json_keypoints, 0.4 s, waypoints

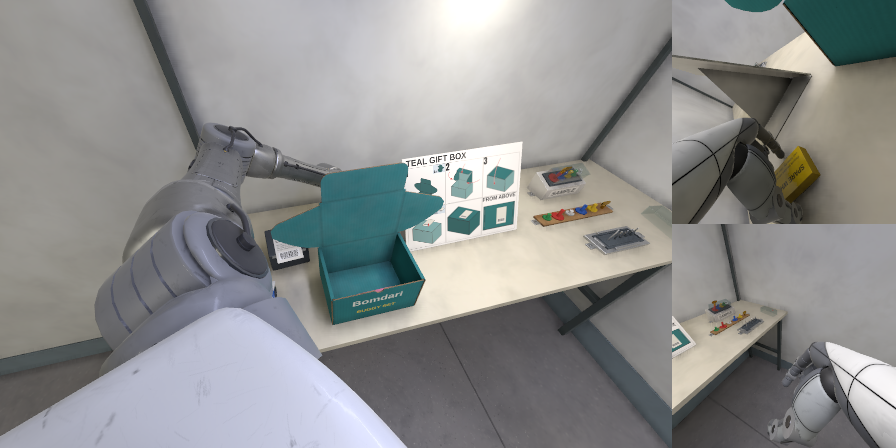R 659 -280 1066, 3 50 -87, 96 -25 -11, 32, tips 13 18 134, 16 84 135, 7 47 80, -11 43 71. L 619 579 840, 21 21 -96, -75 66 -2, 44, tips 12 -9 134, 16 -92 136, 7 -47 80, -10 -43 71. Base. Head 52 46. Camera 105 65 1539, 43 55 -72, 79 -62 0
{"right": {"points": [655.2, -340.4, 1169.6, 633.8, -274.0, 1068.6, 683.5, -286.8, 1062.8], "thumb": [13.2, 17.6, 133.9], "index": [16.2, 83.6, 135.4], "middle": [6.8, 47.2, 80.4], "ring": [-11.1, 43.4, 71.2]}, "left": {"points": [593.6, 553.9, 954.5, 594.8, 599.9, 839.1, 642.8, 557.6, 840.5], "thumb": [11.8, -9.4, 133.8], "index": [16.4, -92.4, 135.6], "middle": [7.3, -46.7, 80.3], "ring": [-10.2, -43.3, 71.3]}, "base": [0.0, 0.0, 0.000], "head": [0.904, 0.800]}

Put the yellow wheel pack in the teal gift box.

{"right": {"points": [655.3, -340.5, 1169.4, 633.9, -274.1, 1068.4, 683.6, -286.9, 1062.7], "thumb": [13.0, 17.1, 133.8], "index": [16.3, 83.8, 135.6], "middle": [6.8, 47.2, 80.5], "ring": [-11.1, 43.3, 71.3]}, "left": {"points": [593.8, 553.9, 954.6, 596.6, 598.7, 839.3, 641.4, 559.3, 840.6], "thumb": [12.8, -13.3, 133.8], "index": [16.4, -88.4, 135.6], "middle": [6.3, -46.7, 80.3], "ring": [-11.1, -43.3, 71.3]}, "base": [-0.1, 0.0, -0.001], "head": [0.903, 0.801]}
